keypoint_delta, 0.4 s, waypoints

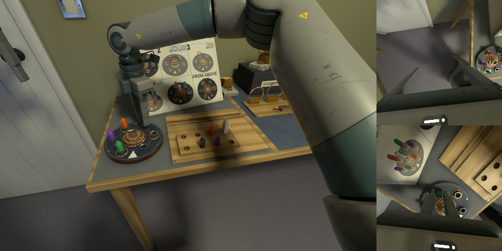R -160 329 451, -1 100 0, 67 0 -74, 27. L -518 156 398, 0 100 0, 98 0 21, 128. Base. Head -12 38. Camera 370, 0 62 79, 100 0 0

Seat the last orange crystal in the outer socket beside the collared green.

R499486500501499499501499499 L500500500499500500499500500 B500500500
